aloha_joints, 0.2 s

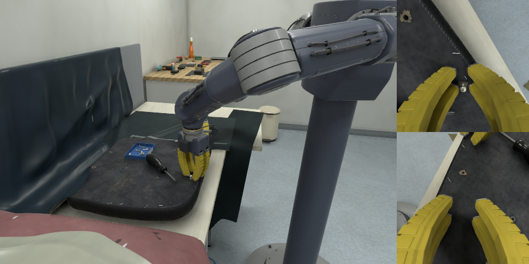R joints 36 30 -53 101 -121 71 -65, 521 3 95, 1 77 -64, 100 1 2, 31. L joints 88 36 -119 104 -117 70 -82, 534 195 83, -3 -4 -100, -74 68 0, 15. Camera 548 957 563, -3 -92 -39, -100 3 1
[1.530, 0.626, -2.081, 1.814, -2.038, 1.220, -1.432, 0.14, 0.624, 0.516, -0.923, 1.760, -2.113, 1.239, -1.140, 0.28]

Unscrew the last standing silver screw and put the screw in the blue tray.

[1.581, 0.601, -2.162, 1.809, -1.974, 1.179, -1.939, 0.13, 0.620, 0.512, -0.925, 1.749, -2.110, 1.238, -1.144, 0.27]
